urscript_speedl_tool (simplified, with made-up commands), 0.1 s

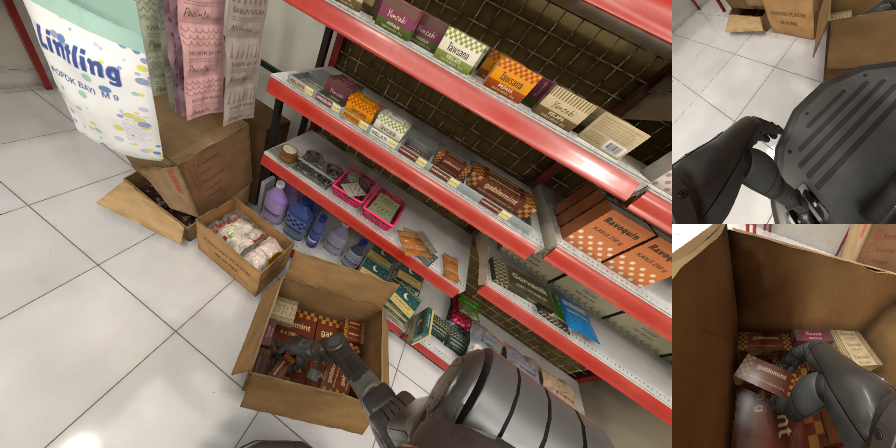R 156 921 200, -15 94 -31, -81 6 59, 35, tips 15 23 124, 24 73 125, 7 74 125, -10 40 60, -21 40 54. L -60 745 -222, 34 93 -16, 44 -31 -85, 96, tips 15 12 123, 21 -106 124, 4 -106 125, -13 -107 122, -28 -104 102. Base. Head -48 29. Camera 1049, 25 70 67, 94 -34 0

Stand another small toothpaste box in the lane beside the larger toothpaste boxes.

right: speedl(in_tool([0.015, -0.007, -0.076, 0.00, 0.00, 0.00]), a=5)
right: rq_move(201)
right: set_thumb([0.000, 0.000, 0.000])
right: set_index([0.000, 0.000, 0.000])
right: set_middle([0.000, 0.000, 0.000])
right: set_ring([0.000, 0.000, 0.000])
right: set_little([-0.003, 0.008, -0.010])
left: speedl(in_tool([0.000, 0.000, 0.000, 0.00, 0.00, 0.00]), a=5)
left: rq_move(0)
left: set_thumb([0.000, 0.000, 0.000])
left: set_index([0.000, 0.000, 0.000])
left: set_middle([0.000, 0.000, 0.000])
left: set_ring([0.000, 0.000, 0.000])
left: set_little([0.000, 0.000, 0.000])
set_base([0.000, 0.000, 0.00])
set_head([0.00, 0.00])
